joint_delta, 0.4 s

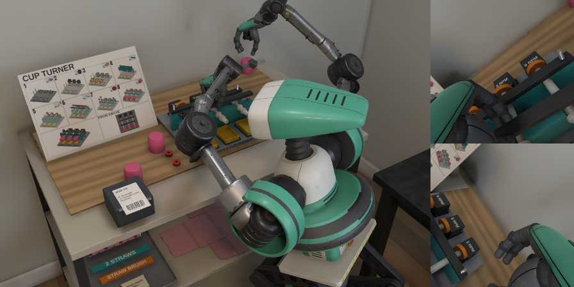R joints 152 72 -90 91 -87 95 -161, 524 -393 272, 0 0 -100, 100 1 0, 35, tips 15 22 125, 24 72 126, 6 72 125, -10 40 66, -21 39 59. L joints 136 -9 -93 69 85 -71 60, 543 -226 139, 4 -2 -100, -92 39 -4, 15, tips 14 -29 125, 23 -58 126, 6 -59 125, -10 -43 55, -22 -42 51. Torso joints 110. Base. Camera -291 976 1064, 46 -65 -61, -82 -57 -1

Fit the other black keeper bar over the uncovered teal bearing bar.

R501500501500500501500501t500500500i500500500m500500500l499500499 L474504508521459494523486t502484495i499508497m500506497r500500500l500500500 B500500500
